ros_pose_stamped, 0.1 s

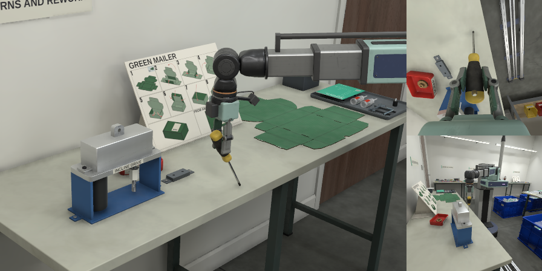R 476 -491 918, -1 0 -100, 28 96 0, 31. Camera 1678 520 1581, -69 -62 -38, -68 73 5
pose: {position: {x: 0.4760, y: -0.4908, z: 0.9183}, orientation: {x: -0.140, y: -0.990, z: -0.001, w: 0.003}}
gripper: {position: 0.0309}

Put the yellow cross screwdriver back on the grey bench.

pose: {position: {x: 0.5204, y: -0.5044, z: 0.8733}, orientation: {x: -0.141, y: -0.990, z: -0.002, w: -0.002}}
gripper: {position: 0.0209}
